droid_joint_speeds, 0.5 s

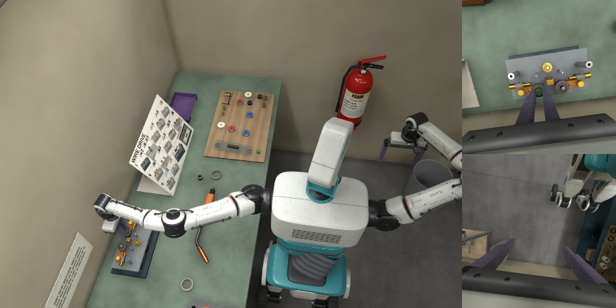R joints -16 128 24 112 -55 80 -147, 382 -335 219, 0 0 -100, 0 100 0, 128. L joints 71 127 -91 51 109 -85 13, -67 796 112, 0 0 -100, -100 0 0, 18. Torso joints 309. Base. Camera -615 115 1600, 56 16 -82, 18 -98 -7

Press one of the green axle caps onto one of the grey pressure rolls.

[0.00, 0.00, 0.00, 0.00, 0.00, 0.00, 0.00, 0.00, 0.00, -0.01, 0.01, -0.03, 0.01, -0.02, -0.02, 0.77, 0.000, 0.000, 0.000, 0.000]
